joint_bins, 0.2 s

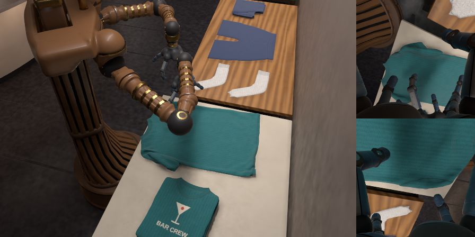R joints 72 81 -94 141 81 -95 -40, 446 -277 948, 0 0 -100, -33 94 0, 134, tips 0 -77 179, 143 0 160, 0 77 179, -146 0 157. L joints 15 84 -82 122 89 -100 -44, 455 -83 1026, 0 0 -100, 86 51 0, 134, tips 0 77 179, 146 0 157, 0 -77 179, -146 0 157. Torso joints 301. Base. Camera -84 -1454 2131, 27 64 -72, 92 -39 0

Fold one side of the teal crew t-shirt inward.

144 130 127 127 128 130 111 148 128 132 128 128 128 128 128 123 128 128 128 128 131 131 119 129 124 137 118 147 128 123 128 128 128 128 128 133 128 128 128 128 129 128 128 128
